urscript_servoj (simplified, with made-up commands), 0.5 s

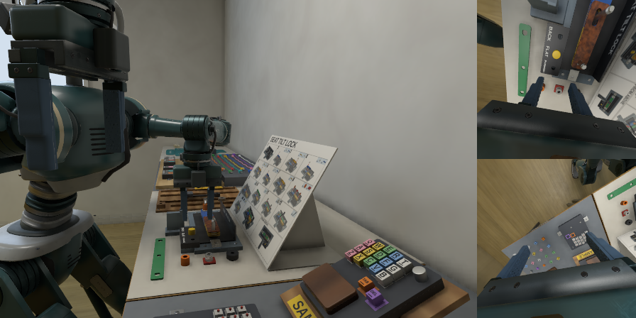R joints 11 121 3 102 123 -96 12, 334 -448 297, 0 0 -100, 0 100 0, 110. L joints 85 7 -85 101 86 -95 22, 358 -57 93, 0 -2 -100, 95 31 -1, 49. Torso joints 345. Base. Camera 518 -736 332, -9 99 -15, 100 9 1
right: servoj([0.1834, 2.1105, 0.0516, 1.7878, 2.1481, -1.6824, 0.2136])
right: rq_move(0)
left: servoj([1.4809, 0.1192, -1.4797, 1.7671, 1.4989, -1.6502, 0.3805])
left: rq_move(142)
set_torso([0.345])
set_base([0.000, 0.000, 0.0000])

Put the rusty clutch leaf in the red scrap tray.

right: servoj([0.1833, 2.1101, 0.0513, 1.7870, 2.1476, -1.6826, 0.2126])
left: servoj([1.4302, 0.4114, -1.4859, 1.9483, 1.4586, -1.6359, 0.2674])
